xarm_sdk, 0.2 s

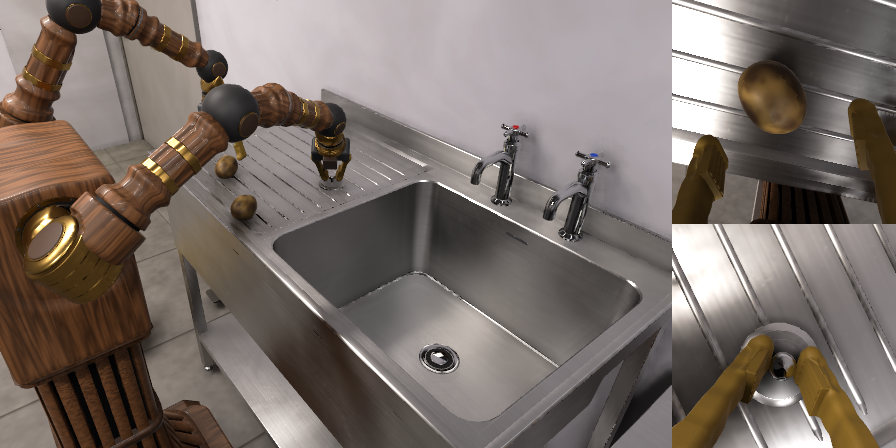R 656 -22 308, 31 39 -87, 78 -63 0, 18. L 461 172 354, 0 0 -100, 50 -87 0, 91. Camera -10 -939 889, 50 68 -54, 80 -60 0
right.set_servo_cartesian([655.9, -21.9, 308.0, -179.7, -29.8, 50.8])
right.set_gripper_position(156)
left.set_servo_cartesian([460.8, 172.1, 354.3, -179.8, -0.2, 29.8])
left.set_gripper_position(773)

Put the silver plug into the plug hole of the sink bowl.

right.set_servo_cartesian([655.4, -30.9, 329.2, -179.7, -29.7, 47.8])
right.set_gripper_position(0)
left.set_servo_cartesian([460.8, 172.2, 354.0, -179.8, -0.2, 29.8])
